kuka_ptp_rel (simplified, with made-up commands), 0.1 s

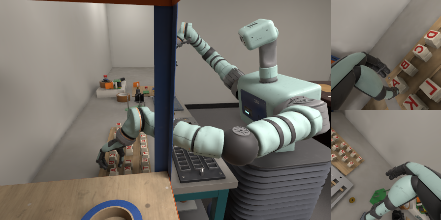R joints 140 105 -85 113 132 -105 71, 468 -340 324, 0 0 -100, 100 0 0, 81, tips 13 -10 103, 18 89 104, 3 90 105. L joints 93 45 -66 67 82 -73 63, 732 148 55, 0 0 -100, -100 8 0, 34, tips 12 -16 104, 17 -63 105, 4 -63 105. Torso joints 138. Base. Camera 637 689 470, -14 -92 -37, -99 15 2

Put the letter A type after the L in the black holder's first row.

L: PTP_REL {A1 -0.32, A2 -0.16, A3 -0.21, A4 0.06, A5 -0.60, A6 0.14, A7 0.78}
L: GRIP(32.5)
L: SET_thumb({thumb_x -0.1, thumb_y -2.2, thumb_z 0.0})
L: SET_index({index_x 0.0, index_y 1.9, index_z 0.1})
L: SET_middle({middle_x 0.0, middle_y 2.5, middle_z 0.0})
